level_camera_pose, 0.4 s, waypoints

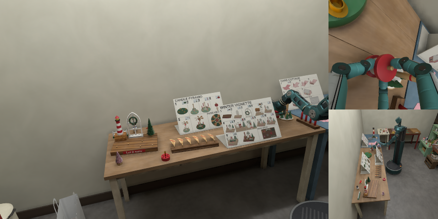R 873 701 1523, 21 73 65, 94 -34 8, 32, tips 0 -24 152, 21 12 152, -21 12 152. Base. Camera 783, -4 36 93, 100 10 0
R718675631521573565594466508032t500500500i500500500m500500500 B500500500

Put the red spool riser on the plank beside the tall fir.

R718648636514564575593466512017t500509497i491494496m509494496
